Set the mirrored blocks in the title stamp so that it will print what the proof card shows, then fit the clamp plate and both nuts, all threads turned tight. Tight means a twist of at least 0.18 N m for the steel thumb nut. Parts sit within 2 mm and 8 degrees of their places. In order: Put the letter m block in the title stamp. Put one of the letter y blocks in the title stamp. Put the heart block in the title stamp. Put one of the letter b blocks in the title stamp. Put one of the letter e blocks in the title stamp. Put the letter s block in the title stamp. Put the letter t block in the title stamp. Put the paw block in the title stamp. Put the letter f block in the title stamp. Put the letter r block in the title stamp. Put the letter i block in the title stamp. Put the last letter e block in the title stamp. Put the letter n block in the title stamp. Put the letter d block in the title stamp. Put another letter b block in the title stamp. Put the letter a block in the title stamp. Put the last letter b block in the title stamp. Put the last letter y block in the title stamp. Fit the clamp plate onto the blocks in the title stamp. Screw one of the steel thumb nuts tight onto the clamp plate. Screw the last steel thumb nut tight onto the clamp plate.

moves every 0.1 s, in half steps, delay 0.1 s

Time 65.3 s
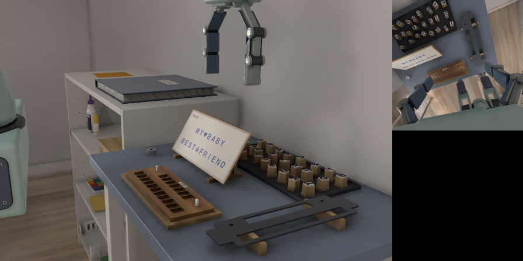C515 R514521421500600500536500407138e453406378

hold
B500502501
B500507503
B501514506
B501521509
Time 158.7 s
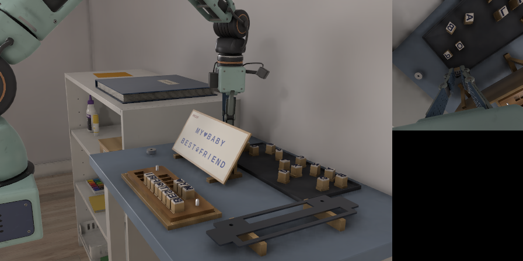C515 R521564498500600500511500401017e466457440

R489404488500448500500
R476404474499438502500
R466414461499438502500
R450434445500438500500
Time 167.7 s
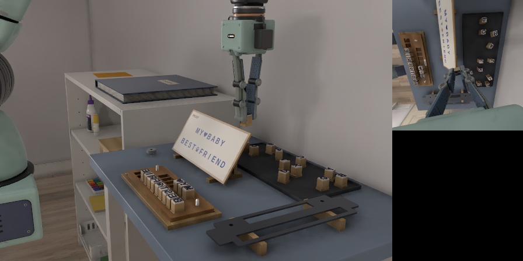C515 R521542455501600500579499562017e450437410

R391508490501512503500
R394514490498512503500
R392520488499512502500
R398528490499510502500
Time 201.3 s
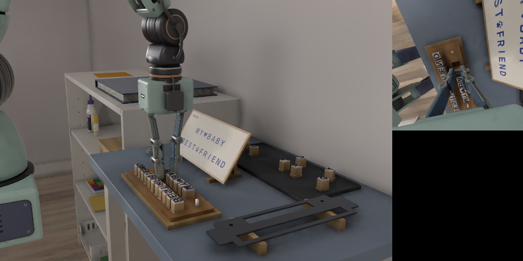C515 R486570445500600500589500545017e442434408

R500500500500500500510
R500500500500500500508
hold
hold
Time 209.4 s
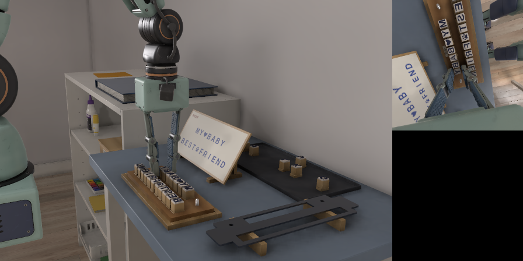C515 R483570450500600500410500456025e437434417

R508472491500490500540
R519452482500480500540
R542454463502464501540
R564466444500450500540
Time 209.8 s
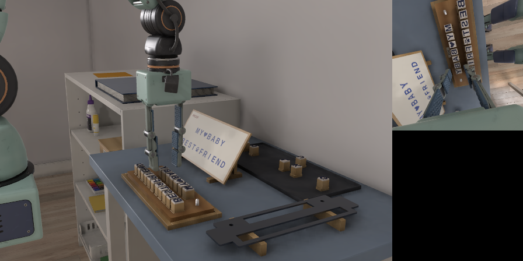C515 R486563447500600500416500446052e434433412

R574478432500444500533
R577484428500440500500
R575488430500440500500
R575490430498440499500
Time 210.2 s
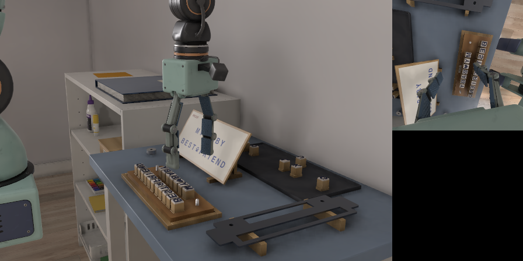C515 R502558433500600501446501416092e440434410

R574494432498442499500
R575498430498442499500
R575502430498442499500
R577506428498440499500
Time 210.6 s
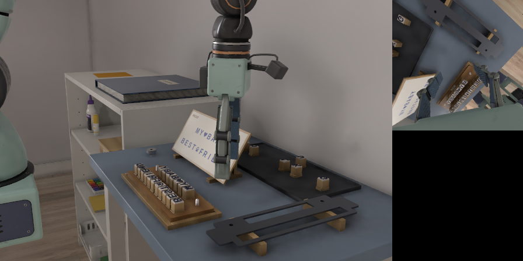C515 R519557418499600500486500401092e450437408

R575514430499440497500
R569522436501444498500
R552532451499456497500
R534540467499468497500
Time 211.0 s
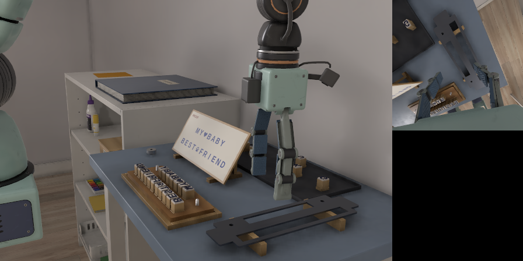C515 R534561403499600501528501404092e463443403

R517534485498482499500
R506520494
R499508502
hold
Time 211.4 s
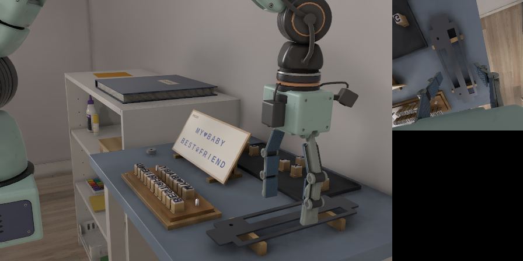C515 R538567400499600500539500408092e467446402

hold
hold
R502508504500494500500
R503518507500488500500
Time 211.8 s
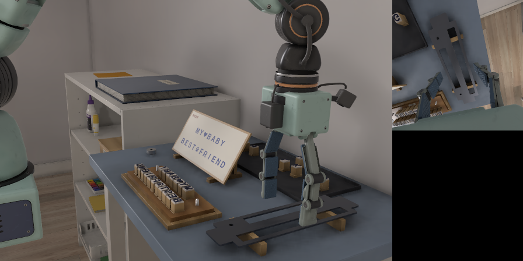C515 R538567400500600500539500408092e468446402

R502520504500490500500
R500516500
R498510499
R500506500500500500474
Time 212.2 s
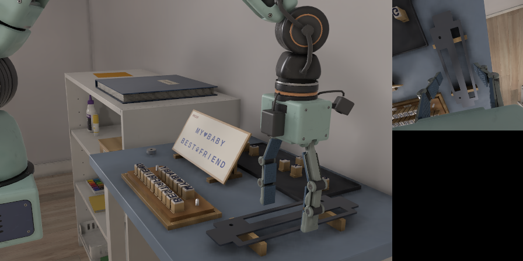C515 R538571401500600500544500410092e469447402

hold
hold
hold
hold
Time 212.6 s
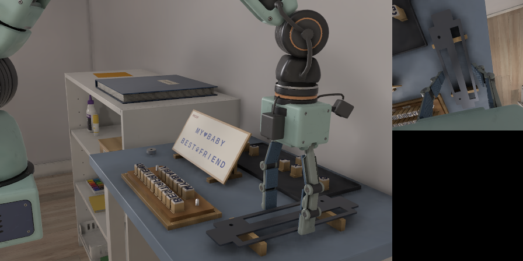C515 R538571401500600500544500410075e470447402

hold
R499496502
R495472504500508500500
R486446510500518500500
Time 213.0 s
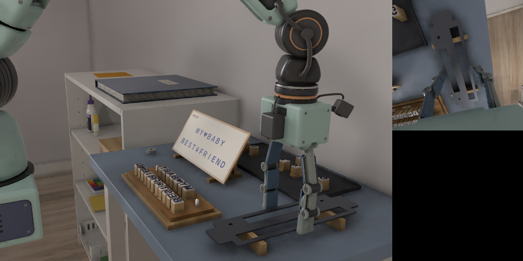C515 R538571401500600500544500410075e468446402

R467446521500534500500
R447462532500546500500
R437472540500554500500
R436476542499554502500
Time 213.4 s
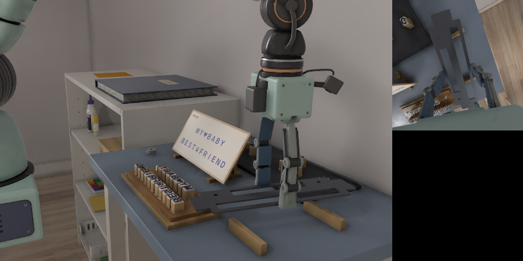C515 R529561406501600500517500401075e456439406

R436482542499554502500
R436484542502554501500
R435486543502554501500
R436488542501554503500
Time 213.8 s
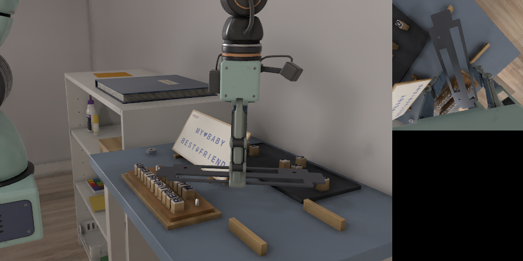C515 R515557415501600500476500403075e443435407

R435492543499554502500
R433494542500554500500
R433498542502554501500
R435504543502554501500
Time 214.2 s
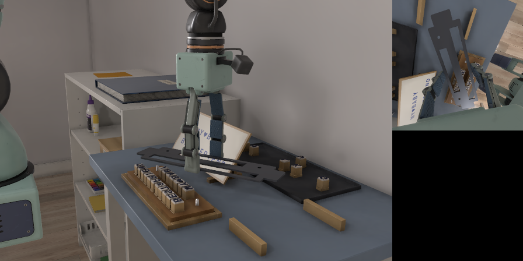C515 R501555425501600499440500420075e433432406

R436512542502554501500
R440522539502552501500
R458540527502540501500
R476554515499524502500
